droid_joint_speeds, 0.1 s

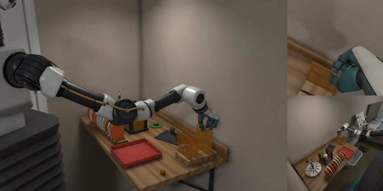R joints 44 38 52 30 -62 12, 580 -591 142, 9 15 -99, 85 -53 0, 0, tips 16 41 123, 21 56 123, 3 56 122, -10 40 66, -22 39 60. Torso joints 387. Base. Camera -528 -952 666, 81 50 -30, 53 -85 -1

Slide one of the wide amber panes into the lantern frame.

[0.15, 0.06, 0.15, -0.02, -0.28, 0.04, 1.00, 0.000, 0.000, 0.000, 0.000, 0.000, 0.000, 0.000, 0.000, 0.000, 0.000, 0.000, 0.000, 0.000, 0.000, 0.000, 0.000, 0.000, 0.000, 0.00]
